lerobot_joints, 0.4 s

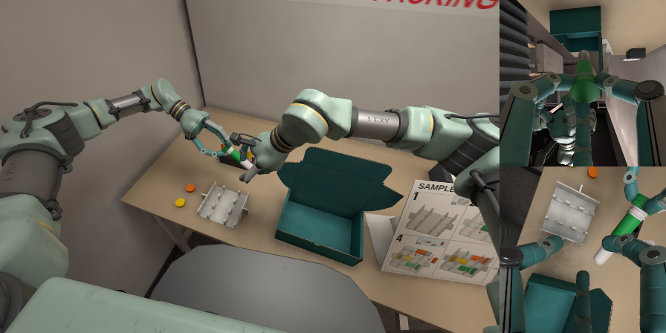R joints 87 20 -87 114 -124 77 -89, 441 83 248, 13 48 -87, 96 -27 -1, 51, tips 0 -34 147, 29 17 146, -29 17 146. L joints 79 46 -91 70 -61 92 -4, 521 178 235, -24 -83 -51, 91 -1 -41, 28, tips 0 24 146, 18 -10 146, -19 -11 146. Torso joints 435. Base. Camera 103 17 666, 63 12 -77, 19 -98 0
{"right_j1.pos": 86.7, "right_j2.pos": 19.6, "right_j3.pos": -86.8, "right_j4.pos": 113.9, "right_j5.pos": -124.5, "right_j6.pos": 76.8, "right_j7.pos": -89.4, "right_grip.pos": 36, "right_thumb_x.pos": 0.0, "right_thumb_y.pos": -33.6, "right_thumb_z.pos": 146.5, "right_index_x.pos": 28.8, "right_index_y.pos": 16.9, "right_index_z.pos": 146.4, "right_middle_x.pos": -28.8, "right_middle_y.pos": 16.9, "right_middle_z.pos": 146.4, "left_j1.pos": 79.5, "left_j2.pos": 46.0, "left_j3.pos": -90.6, "left_j4.pos": 70.3, "left_j5.pos": -60.9, "left_j6.pos": 92.3, "left_j7.pos": -3.9, "left_grip.pos": 20, "left_thumb_x.pos": 0.0, "left_thumb_y.pos": 24.4, "left_thumb_z.pos": 146.1, "left_index_x.pos": 17.7, "left_index_y.pos": -9.9, "left_index_z.pos": 145.7, "left_middle_x.pos": -19.3, "left_middle_y.pos": -10.7, "left_middle_z.pos": 145.9, "t1.pos": 434.6, "forward.pos": 0.0, "left.pos": 0.0, "turn_left.pos": 0.0}

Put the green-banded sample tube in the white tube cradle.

{"right_j1.pos": 87.5, "right_j2.pos": 18.0, "right_j3.pos": -86.4, "right_j4.pos": 103.0, "right_j5.pos": -118.8, "right_j6.pos": 75.2, "right_j7.pos": -99.0, "right_grip.pos": 36, "right_thumb_x.pos": 0.0, "right_thumb_y.pos": -33.8, "right_thumb_z.pos": 146.6, "right_index_x.pos": 29.1, "right_index_y.pos": 17.1, "right_index_z.pos": 146.5, "right_middle_x.pos": -29.1, "right_middle_y.pos": 17.1, "right_middle_z.pos": 146.5, "left_j1.pos": 79.3, "left_j2.pos": 46.0, "left_j3.pos": -90.6, "left_j4.pos": 70.0, "left_j5.pos": -60.8, "left_j6.pos": 92.7, "left_j7.pos": -4.5, "left_grip.pos": 10, "left_thumb_x.pos": 0.0, "left_thumb_y.pos": 6.3, "left_thumb_z.pos": 138.1, "left_index_x.pos": 7.6, "left_index_y.pos": -1.2, "left_index_z.pos": 140.6, "left_middle_x.pos": -4.3, "left_middle_y.pos": 4.2, "left_middle_z.pos": 136.0, "t1.pos": 434.6, "forward.pos": 0.0, "left.pos": 0.0, "turn_left.pos": 0.0}
